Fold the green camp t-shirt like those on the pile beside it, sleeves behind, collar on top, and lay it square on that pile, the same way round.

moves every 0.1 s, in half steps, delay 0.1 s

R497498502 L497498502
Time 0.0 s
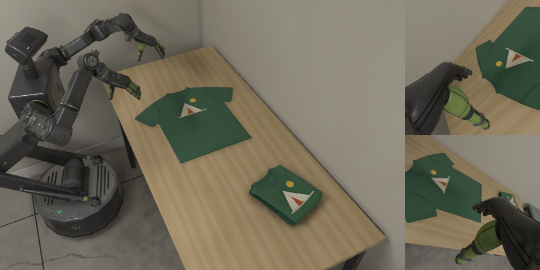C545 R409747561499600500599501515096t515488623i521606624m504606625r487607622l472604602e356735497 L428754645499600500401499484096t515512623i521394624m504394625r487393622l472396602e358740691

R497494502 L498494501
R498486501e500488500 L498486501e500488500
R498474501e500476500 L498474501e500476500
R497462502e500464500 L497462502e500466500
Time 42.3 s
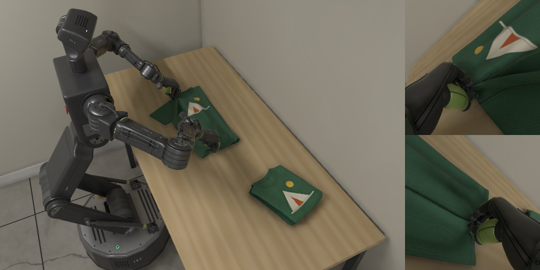C545 R498811541500600499591500541000t518550620i521561626m503553623r488552622l472554609e470730461 L450811634501600500409501459000t515455621i517440625m503442624r488445622l472444610e371746675

Rt504529481m501492496
hold
R500496500 L499498503
R503490501i498472488m501491496r500499500 L502490503
R507482503 L506482505
R508478504 L509478506
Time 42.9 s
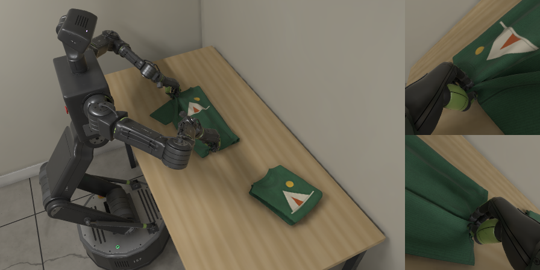C545 R498810541500600499591500541000t518550620i521560626m504553624r488552622l472554609e470730461 L451810634500600500409500459000t515455621i516440625m503442624r488446622l472444610e372746675

R509474503t504530480i498472487l500499500e503482501 L510474508
R512472504e503480501 L513472508
R515470507e504480502 L516470509
R517468507 L520468508
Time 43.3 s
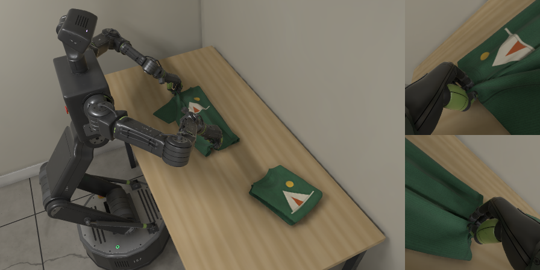C545 R501805542500600500591500541000t518550620i522560626m504552624r488551622l472553609e470727461 L454805636500600500409500459000t515455621i516440625m503442624r488446622l472444610e373744675

R517466507 L523466508
R521464510 L524462510
R524464510 L525462512
R525462512 L528462512
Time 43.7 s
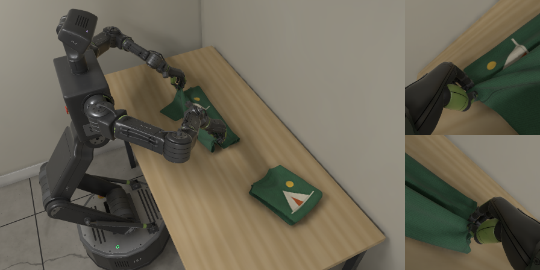C545 R506798544500600499591500541000t518550620i522560626m504552624r488551622l472553609e471723463 L459798639500600500409500459000t515455621i516440625m503442624r488446622l472444610e375741676

R525462512 L529462514
R527460511 L532460514e520480498
R527462511 L531462513e522478497
R528462512 L531462513
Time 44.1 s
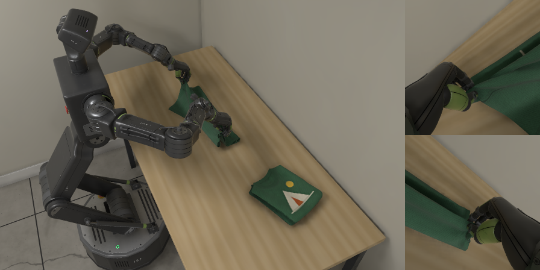C545 R512790547500600499591500541000t518550620i522560626m504552624r488551622l472553609e472720465 L466790642500600500409500459000t515455621i516440625m503442624r488446622l472444610e379738675

R526464513 L530462516
R528464512 L529464514
R528464512 L529462514
R525466512 L528466512
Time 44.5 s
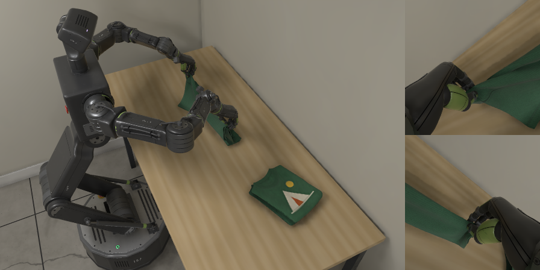C545 R518783550500600500591501541000t518550620i522560626m504552624r488551622l472553609e473716468 L473782645500600500409500459000t515455621i516440625m503442624r488446622l472444610e383734674

R525468512 L528466512
R524470510 L525470512
R523472508 L525470512
R521476510e505488518 L522474511
